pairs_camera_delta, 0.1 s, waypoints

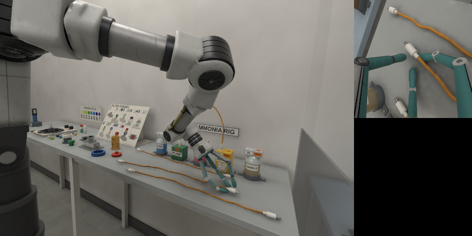R 199 264 629, 56 78 -27, -62 61 49, 27, tips 0 -22 200, 17 8 199, -17 9 199. Base. Camera 358, 3 -99 -14

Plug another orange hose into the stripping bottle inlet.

position x=-1 y=+1 z=-1 rotation rx=+0.0 ry=+0.8 rz=+0.2 grip=+21 thumb thumb_x=+0 thumb_y=-4 thumb_z=+0 index index_x=+10 index_y=+8 index_z=+2 middle middle_x=-10 middle_y=+8 middle_z=+1 | base forward=+0 left=+0 turn_left=+0.0
